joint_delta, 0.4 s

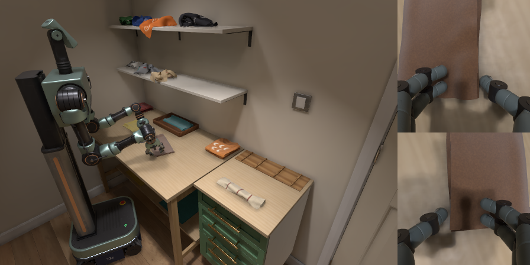R joints -3 -7 111 18 -96 -1, 439 -108 24, 20 43 -88, 97 1 23, 41, tips 0 -30 146, 12 29 147, -12 29 147. L joints -4 -7 112 19 -95 0, 436 112 24, 21 -42 -88, -97 -2 -23, 41, tips 0 29 145, 12 -29 147, -12 -29 147. Torso joints 712. Base. Camera 259 -1335 816, 32 82 -48, 92 -38 -3

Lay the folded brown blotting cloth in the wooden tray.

R491499503498524487487t500509498i500493498m500493498 L489497506494524486488t500492498i500506498m500506498 B500500500
